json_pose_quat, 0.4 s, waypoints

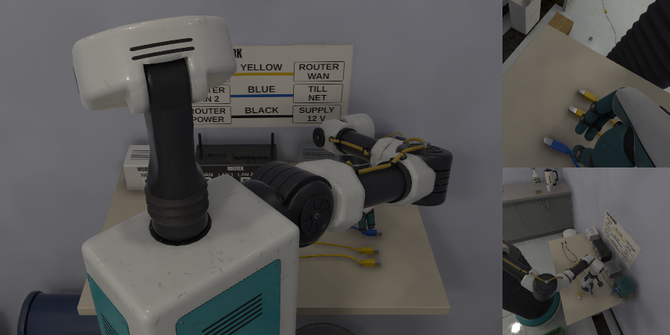R 212 -622 62, 7 -27 -96, -69 69 -24, 12, tips 15 33 125, 23 60 125, 6 60 125, -10 40 66, -21 39 59. Base. Camera -458 247 994, 64 -50 -59, -63 -78 -2
{"arm": {"position": [0.212, -0.622, 0.062], "rotation": [0.018, 0.371, -0.918, 0.138], "gripper": 0.012, "thumb": [0.015, 0.033, 0.125], "index": [0.023, 0.060, 0.125], "middle": [0.006, 0.060, 0.125], "ring": [-0.010, 0.040, 0.066], "little": [-0.021, 0.039, 0.059]}, "base": [0.000, 0.000, 0.000]}

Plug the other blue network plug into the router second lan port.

{"arm": {"position": [0.217, -0.626, 0.058], "rotation": [0.018, 0.371, -0.918, 0.137], "index": [0.024, 0.060, 0.126], "little": [-0.021, 0.039, 0.060]}, "base": [-0.001, 0.000, 0.006]}
